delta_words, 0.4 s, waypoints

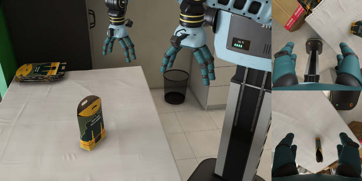R -78 447 1068, 0 100 0, 80 0 -60, 112, tips 19 -66 131, 19 66 131, -19 66 131, -19 -66 131. L 137 337 674, 0 100 0, -80 0 60, 112, tips 19 66 131, 19 -66 131, -19 -66 131, -19 66 131. Camera 771, -1 51 86, 100 2 0

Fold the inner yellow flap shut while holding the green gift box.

R left 6 down 16 near 7 tipnear 4 tipleft 2 close 20t500512500i500488500m500488500r500512500 L right 4 down 16 away 4 tipaway 1 ccw 1 tipleft 2
